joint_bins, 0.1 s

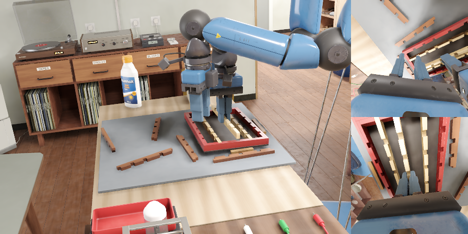R joints -13 -2 111 0 -106 113, 416 -134 56, 5 2 -100, 99 -17 4, 8. L joints -31 28 81 0 -109 162, 521 -48 118, 0 0 -100, -75 -66 0, 29. Torso joints 608. Base. Camera 884 856 499, -29 -88 -37, -94 34 -8

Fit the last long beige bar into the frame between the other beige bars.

128 128 128 128 128 128 0 128 128 128 128 128 128 78 128 128 128 128
